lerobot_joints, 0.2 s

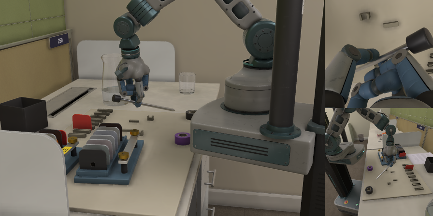R joints 83 -106 33 98 15 50 48, 472 -71 115, 2 -17 -98, 80 -59 12, 5, tips 0 -12 157, -17 0 123, 0 12 158, 23 0 94. Torso joints 574. Base. Camera -241 1024 480, 47 -84 -29, -87 -48 -1
{"j1.pos": 83.2, "j2.pos": -105.8, "j3.pos": 33.3, "j4.pos": 98.4, "j5.pos": 15.3, "j6.pos": 49.9, "j7.pos": 47.6, "grip.pos": 3, "thumb_x.pos": 0.0, "thumb_y.pos": -12.1, "thumb_z.pos": 157.4, "index_x.pos": -17.4, "index_y.pos": 0.0, "index_z.pos": 122.5, "middle_x.pos": 0.0, "middle_y.pos": 12.1, "middle_z.pos": 157.8, "ring_x.pos": 22.5, "ring_y.pos": 0.0, "ring_z.pos": 94.3, "t1.pos": 573.7, "forward.pos": 0.0, "left.pos": 0.0, "turn_left.pos": 0.0}

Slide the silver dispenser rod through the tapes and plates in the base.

{"j1.pos": 84.1, "j2.pos": -103.6, "j3.pos": 33.9, "j4.pos": 96.1, "j5.pos": 10.4, "j6.pos": 51.5, "j7.pos": 59.5, "grip.pos": 0, "thumb_x.pos": 0.0, "thumb_y.pos": -6.3, "thumb_z.pos": 154.4, "index_x.pos": -24.6, "index_y.pos": 0.0, "index_z.pos": 110.4, "middle_x.pos": 0.0, "middle_y.pos": 2.5, "middle_z.pos": 152.7, "ring_x.pos": 23.2, "ring_y.pos": 0.0, "ring_z.pos": 98.4, "t1.pos": 573.8, "forward.pos": 0.0, "left.pos": 0.0, "turn_left.pos": 0.0}
